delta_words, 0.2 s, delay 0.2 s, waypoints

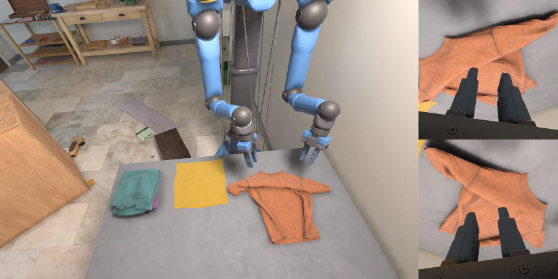R 143 702 502, 23 93 -30, 54 14 83, 28. L 380 702 506, -20 91 -35, 65 -14 -75, 28. Base. Camera 1643, -5 73 68, 100 6 0

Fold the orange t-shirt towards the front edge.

R right 10 down 20 away 5 tipaway 1 ccw 14 tipleft 3 L left 15 down 20 tipaway 1 cw 16 tipright 3 B500500500
